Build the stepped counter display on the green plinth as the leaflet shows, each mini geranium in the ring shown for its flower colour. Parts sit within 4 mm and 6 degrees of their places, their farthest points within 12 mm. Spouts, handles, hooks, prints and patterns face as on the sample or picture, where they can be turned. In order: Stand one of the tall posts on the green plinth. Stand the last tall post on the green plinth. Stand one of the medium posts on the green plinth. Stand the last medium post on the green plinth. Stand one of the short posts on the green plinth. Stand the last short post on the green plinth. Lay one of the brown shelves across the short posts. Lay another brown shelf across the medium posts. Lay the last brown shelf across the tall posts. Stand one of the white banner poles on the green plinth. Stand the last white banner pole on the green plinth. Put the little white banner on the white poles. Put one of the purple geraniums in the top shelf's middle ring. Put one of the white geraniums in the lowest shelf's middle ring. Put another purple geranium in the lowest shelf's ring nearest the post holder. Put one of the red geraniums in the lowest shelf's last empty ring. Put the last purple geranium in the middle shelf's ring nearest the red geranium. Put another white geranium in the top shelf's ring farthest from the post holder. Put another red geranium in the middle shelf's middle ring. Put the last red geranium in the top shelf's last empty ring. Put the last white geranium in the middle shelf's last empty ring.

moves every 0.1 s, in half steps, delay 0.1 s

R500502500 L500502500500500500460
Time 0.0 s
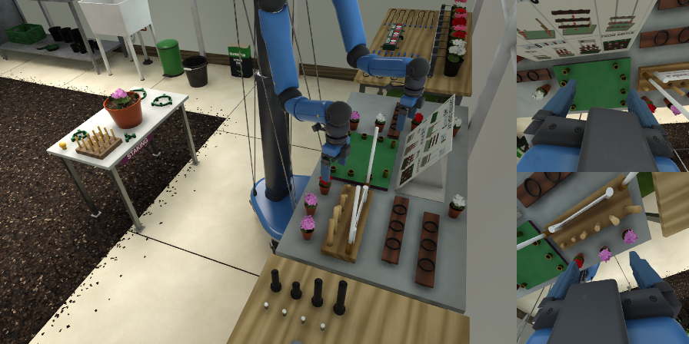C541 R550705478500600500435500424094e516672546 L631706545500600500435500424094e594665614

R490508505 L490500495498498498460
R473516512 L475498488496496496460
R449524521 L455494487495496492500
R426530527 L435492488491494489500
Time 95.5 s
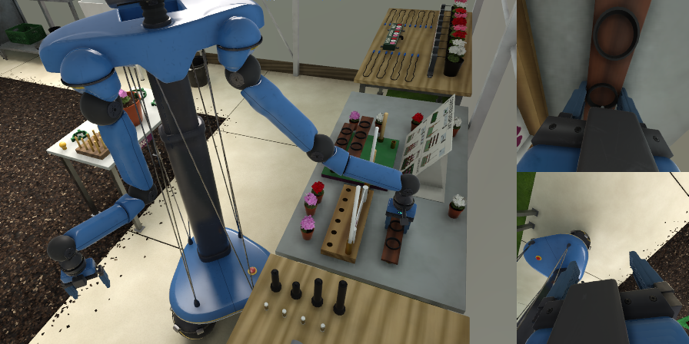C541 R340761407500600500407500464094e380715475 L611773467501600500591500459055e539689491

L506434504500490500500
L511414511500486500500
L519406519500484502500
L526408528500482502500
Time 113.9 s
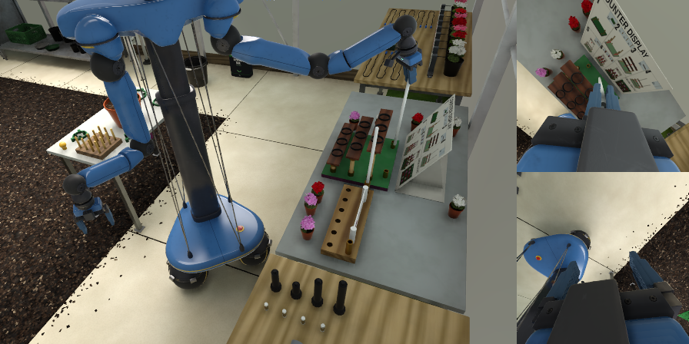C541 R322761477500600500407500464094e361715545 L637672569531594510530500405011e546651570

L529522582500492500500
L525528570500494498500
L517534545500496498500
L509534523
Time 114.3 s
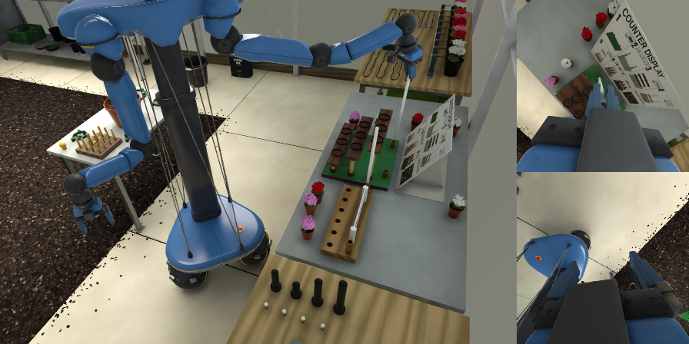C541 R322761477500600500407500464094e361715545 L643677586531594512535500406011e548646579

L501524508500498500500
L500508502
hold
hold
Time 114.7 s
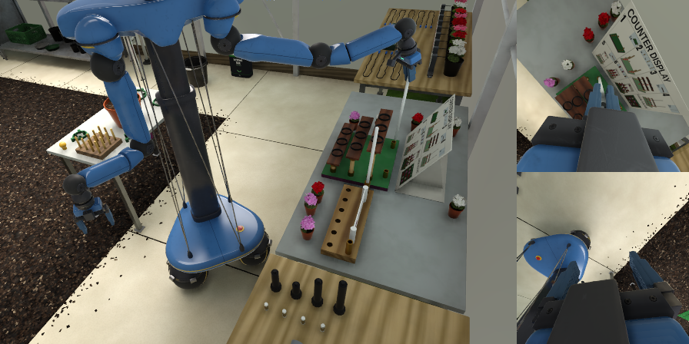C541 R322761476500600500407500464094e361715545 L644681588531594512536500407011e548646581

hold
hold
L496512500
L492524499
L494530500
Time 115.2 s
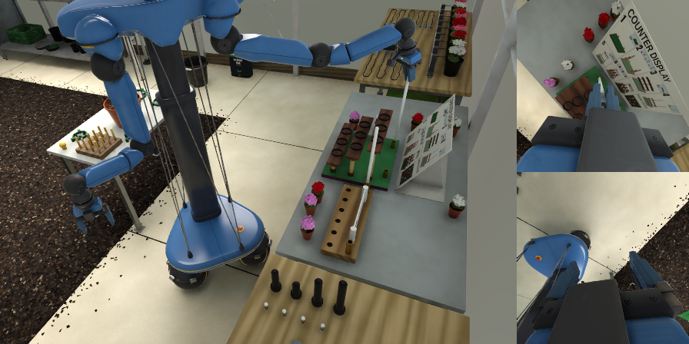C541 R322761477500600500407500464094e361715545 L643681588531594512536500407011e548647581

L498534500
L502536500
L502540500
L502544498
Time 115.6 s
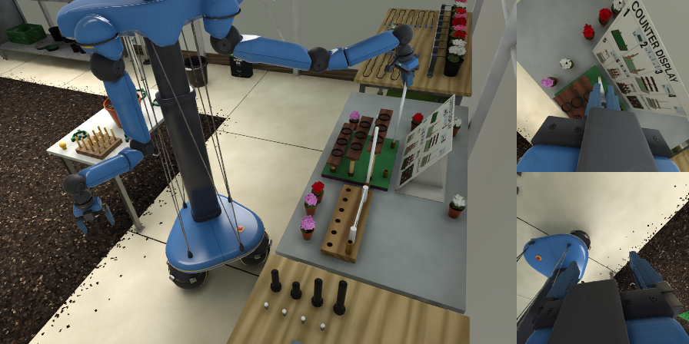C541 R321761477500600500407500464094e361715545 L643687588531594512536500407011e547651581

L502542498
L502530498
L502516500
hold
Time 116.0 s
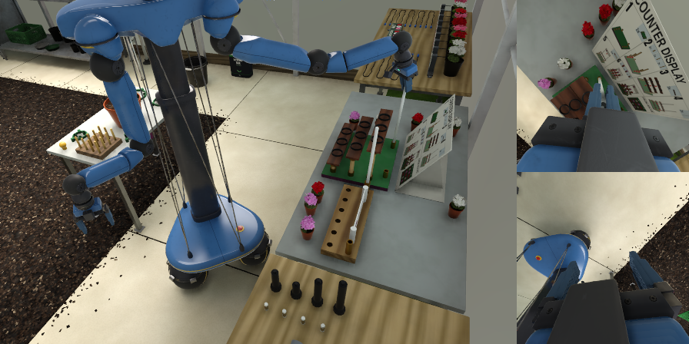C541 R321761477500600500407500464094e361715545 L643693588531594512536500407011e546653580

hold
L502510500
L502504500500500502519
hold
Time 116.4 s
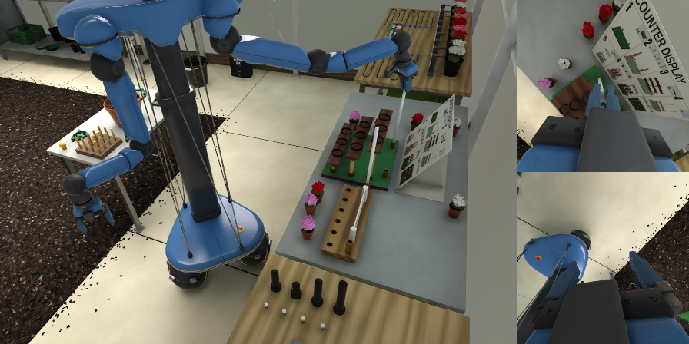C541 R321761477500600500407500464094e361715545 L643693588531594512536500407011e546653581

hold
hold
L500496500
L500480500
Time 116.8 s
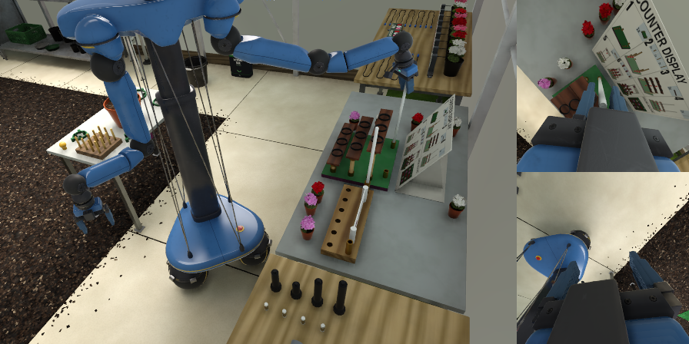C541 R322761477500600500407500464094e361715545 L643693588530595512536500407030e546652580

L500464500
L500446500
L498434496500502498504
L491436479500504496500
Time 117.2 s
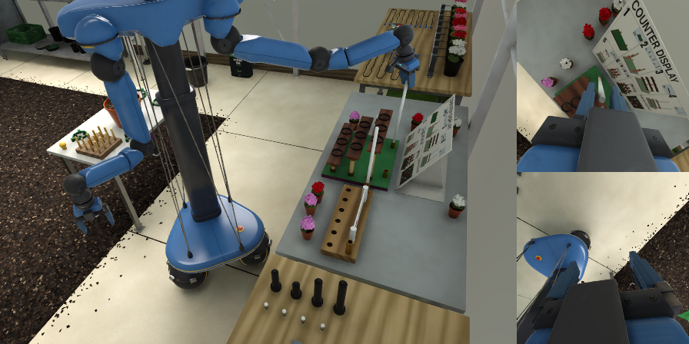C541 R322761477500600500407500464094e361715545 L643685588530595512536500407030e547649581

L481448459502506494500
L472464438503508492500
L463478423503510490500
L455496421505510488500
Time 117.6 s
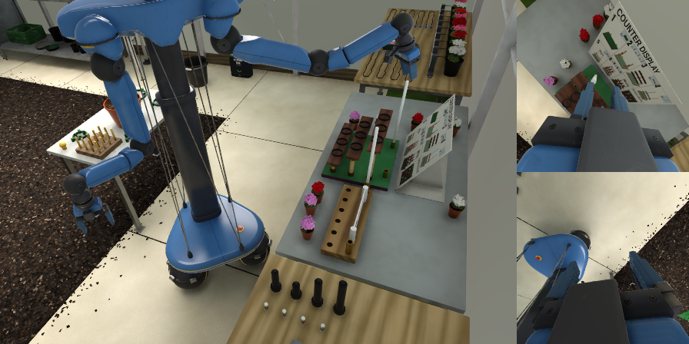C541 R321761477500600500407500464094e361715545 L639673579536593511532499405034e546653576

L451508423505510488500
L448518430503510488500
L452524439503510488500
L463524453503508490500
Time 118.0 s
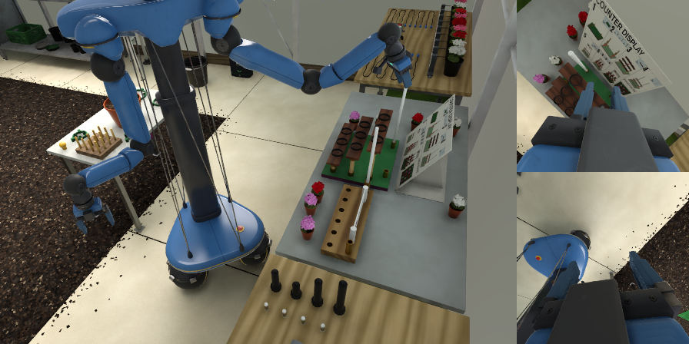C541 R322761476500600500407500464094e361715545 L628673562545589511524500403034e538669567

L476518468503506492500
L487512485
L496506496
hold
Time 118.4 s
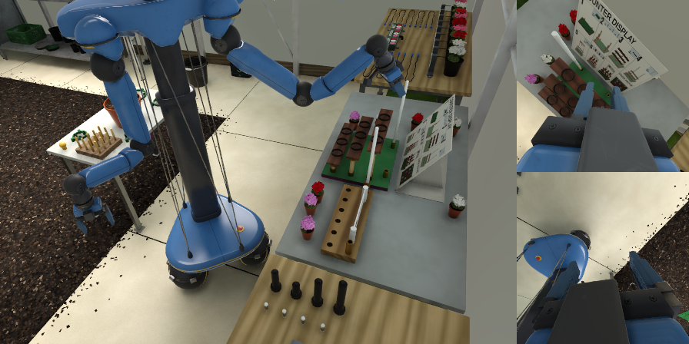C541 R321761476500600500407500464094e361715545 L622677554551585510520500402034e531677563

hold
hold
R500500500
R500494500e500492500 Le498494502
R500490500e500486500 Le496492502
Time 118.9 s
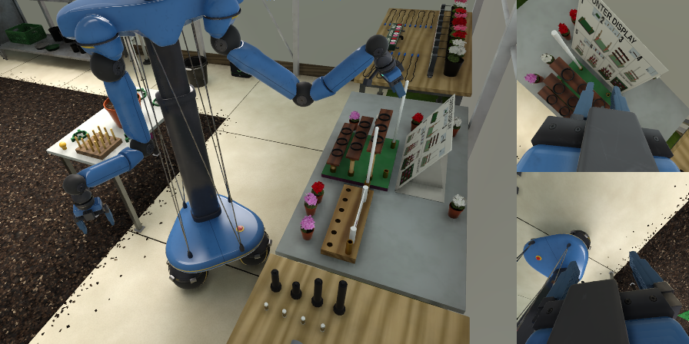C541 R322761477500600500407500464094e361715545 L622677554551586510520500402034e531677563

R500486500e500480500 L500504502e494490502
R500480500e500478500 Le492488501
R500476500e500472500 Le492484501
R500472500e500468500 L500504500e490482503
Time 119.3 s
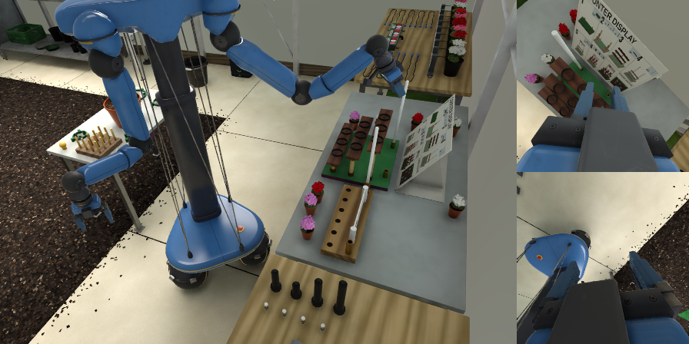C541 R322757476500600500407500464094e361711545 L622677554551586510520500402034e530675564

R500468500e500466500 Le488480503
R498466500e500464500 Le488478503
R498464500e500462498 Le488476503
R500462500e500460500 Le488476503
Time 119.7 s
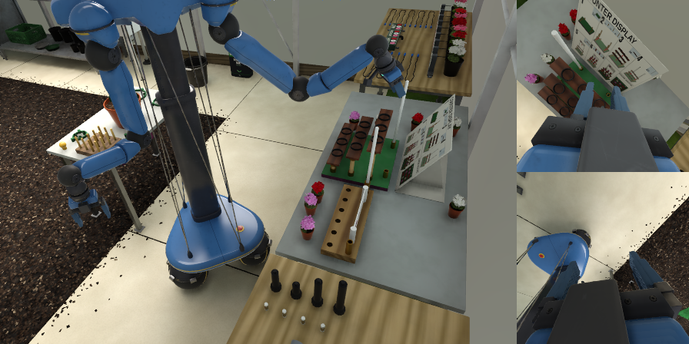C541 R322749476500600500407500464094e361703545 L622677554551586510520500402034e527671564

R500460500e500460500 Le486476503
R500460500e500460500 Le488474503
R500460500e500460500 Le488474503
R500462500e500460500 Le488474503
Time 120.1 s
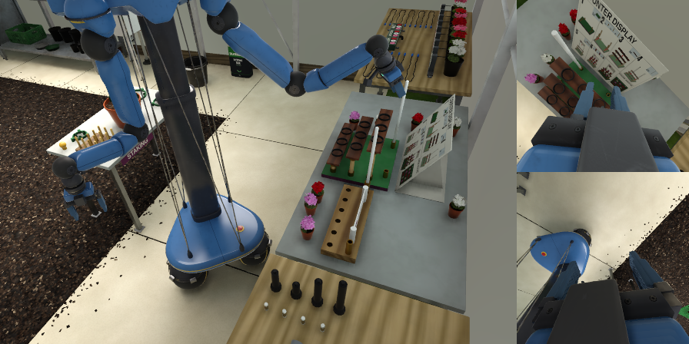C541 R322739476500600500407500464094e361694545 L622677554551586510520500402034e524666565

R500464500e500460500 Le488472503
R500466500e500460500 Le488472503
R500468500e500460500 Le490470503
R500470502e500464500 Le490472501
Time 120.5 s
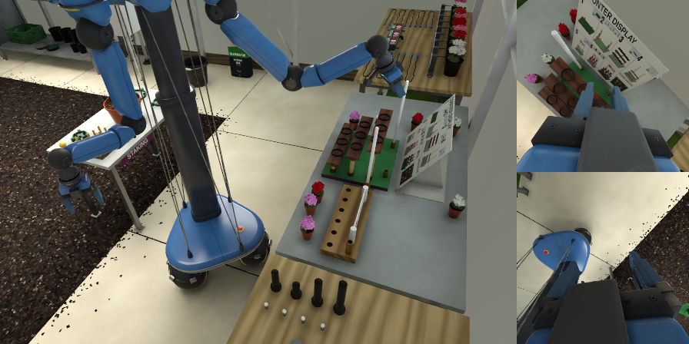C541 R322731476500600500407500464094e361685545 L622677554551586510520500402034e521660566

R500474502e500470500 Le492478501
R500478500e500476500 L500500500e494482502
R500484500e498482498 Le496484502
R498488500e498486498
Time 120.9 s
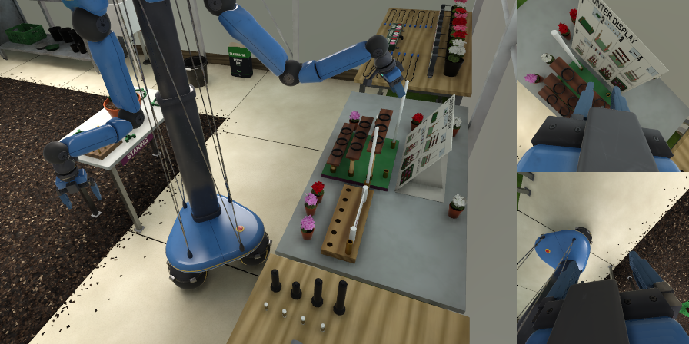C541 R322724477500600500407500464094e361678545 L622677554551586510520500402034e519655566

R498494500e498492498
R500498500
hold
hold
L489498483500500502500
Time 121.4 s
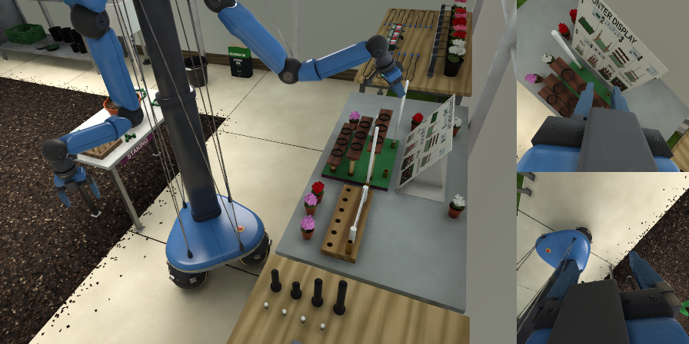C541 R322722477500600500407500464094e361676545 L622677554551586510520500402034e519653566

L476496464500502504500
L462494443497504508500
L453492427497504510500
L447492416499504512500
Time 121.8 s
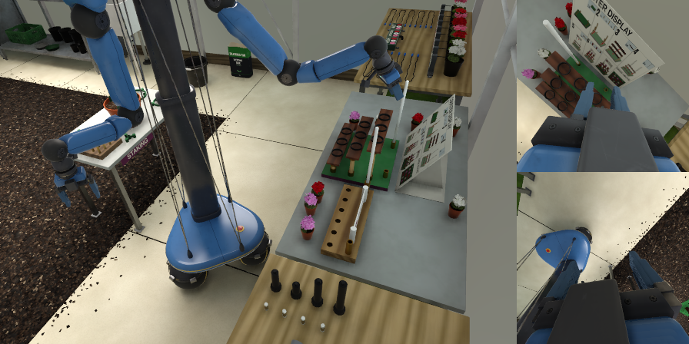C541 R322722477500600500407500464094e361676545 L617676547548587509518500402034e517654563

L446494414499504512500
L448498414497504512500
L447506416497504512500
L447520422497506512500
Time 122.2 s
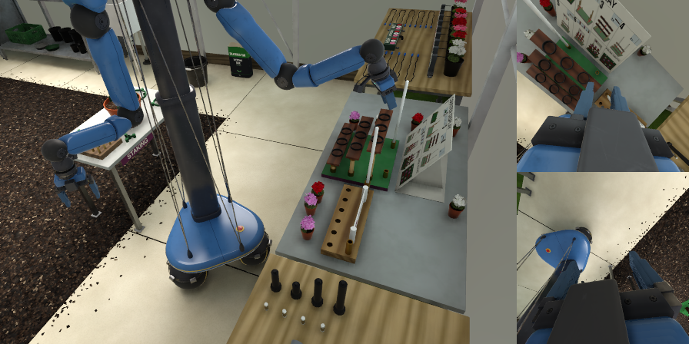C541 R321722477500600500407500464094e361676545 L605674528541591506515500401034e515653555

L450530433499506512500
L465534454499504508500
L482532475498502506500
L493522489
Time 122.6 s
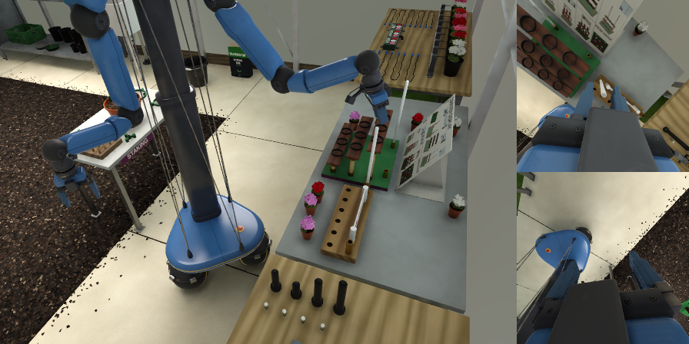C541 R321722477500600500407500464094e361676545 L595679514534594504512500401034e511654550

hold
hold
hold
L500518502
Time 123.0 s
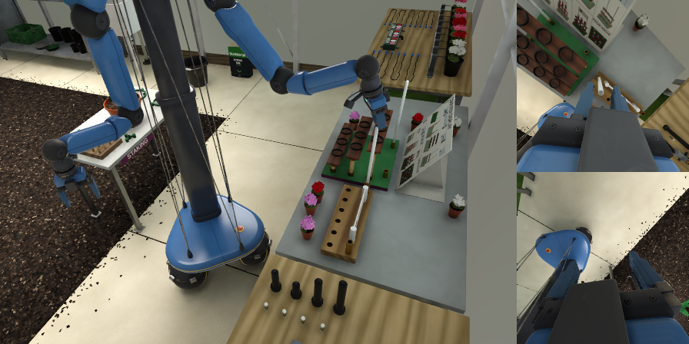C541 R322722477500600500407500464094e361676545 L594682512532595503511500401034e511654549

L502534502
L502546502
L502552502500500500466
L502548502
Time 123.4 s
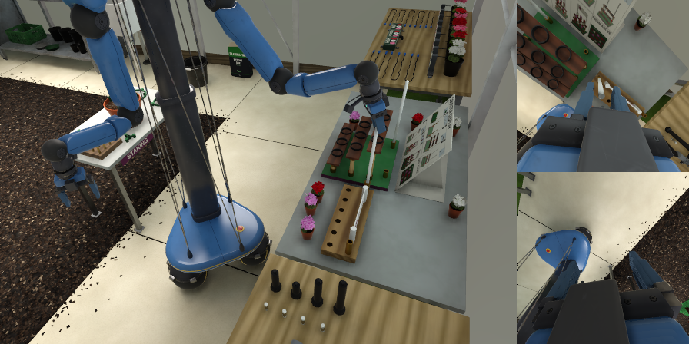C541 R321722477500600500407500464094e361676545 L594688512532595503511500401034e510655550

L502536500
L500520500
hold
hold
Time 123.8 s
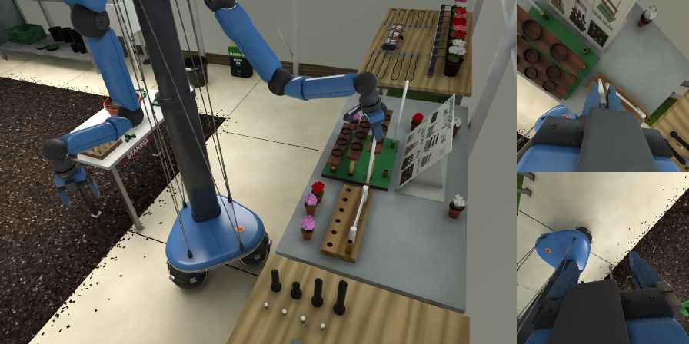C541 R322722477500600500407500464094e361676545 L595696513532595504511500401011e509656551

hold
hold
hold
L500480500
L500456500
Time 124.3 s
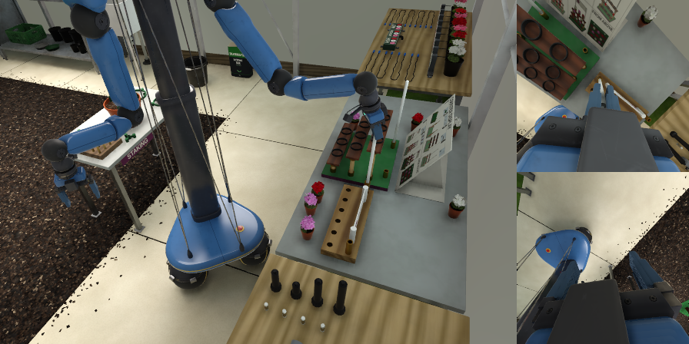C541 R322722477500600500407500464094e361676545 L595696513532595503511500401011e508656551

L500438500
L500430500
L500426500
L502428502500498500500
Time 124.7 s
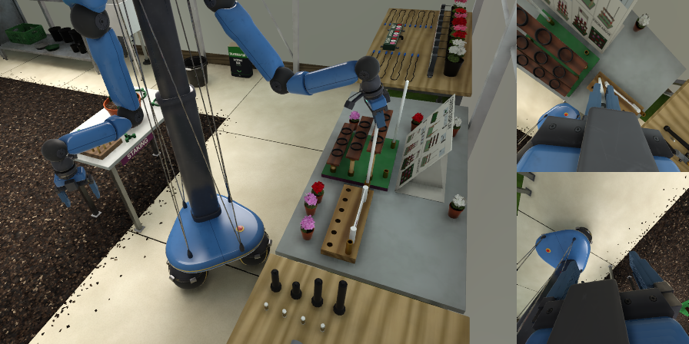C541 R322722477500600500407500464094e361676545 L595681513532595503511500401011e511654550

L519438509500494500500
L541452519500490500500
L562470530500486500500
L577488541500484500500
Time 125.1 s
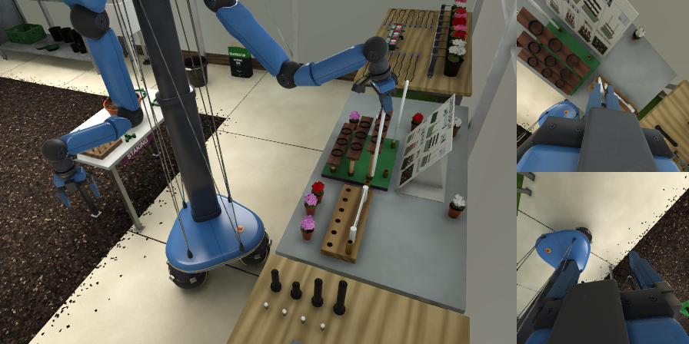C541 R321722477500600500407500464094e361676545 L601668515532595505517500401011e517648548

L577510553500484500500
L568528561500484498500
L550544567500484498500
L534552566500486498500
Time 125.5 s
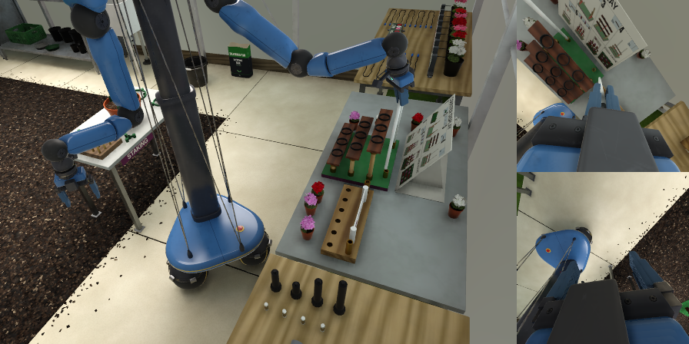C541 R322722477500600500407500464094e361676545 L617671528531595510529500404011e527639551

L519550549500490500500
L510542529500492500500
L505524512
hold
